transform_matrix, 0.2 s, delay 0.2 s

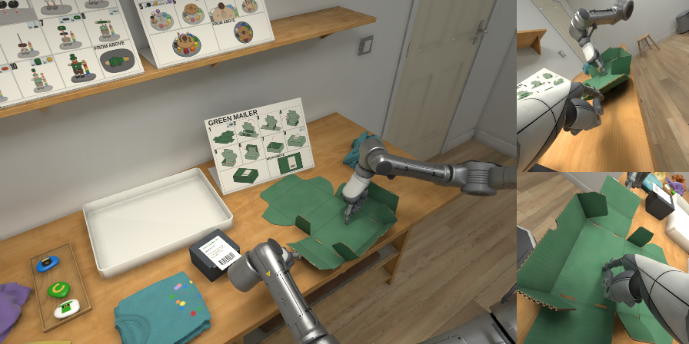R 638 -96 858, -9 -36 -93, 22 90 -37, 0, tips 27 85 102, 31 121 130, 5 44 70, -11 41 63. L 624 308 859, 5 -23 -97, -22 95 -24, 0, tips 27 -86 101, 31 -119 131, 6 -43 70, -11 -41 63. Base. Camera 174 795 1780, 59 -52 -62, -67 -74 -2
right matrix: -0.971 0.223 -0.089 0.638 0.240 0.902 -0.360 -0.096 0.000 -0.371 -0.929 0.858; gripper: 0.000; thumb: 0.027 0.085 0.102; index: 0.031 0.121 0.130; middle: 0.005 0.044 0.070; ring: -0.011 0.041 0.063
left matrix: -0.974 -0.219 0.055 0.624 -0.225 0.946 -0.232 0.308 -0.001 -0.239 -0.971 0.859; gripper: 0.000; thumb: 0.027 -0.086 0.101; index: 0.031 -0.119 0.131; middle: 0.006 -0.043 0.070; ring: -0.011 -0.041 0.063
base: 0.000 0.000 0.000

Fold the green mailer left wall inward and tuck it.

right matrix: -0.970 0.222 -0.099 0.637 0.243 0.885 -0.397 -0.098 -0.001 -0.409 -0.912 0.849; middle: 0.006 0.044 0.070; ring: -0.011 0.040 0.064
left matrix: -0.974 -0.218 0.062 0.630 -0.226 0.940 -0.256 0.266 -0.002 -0.263 -0.965 0.892; thumb: 0.028 -0.086 0.101; middle: 0.006 -0.043 0.069; ring: -0.011 -0.040 0.063
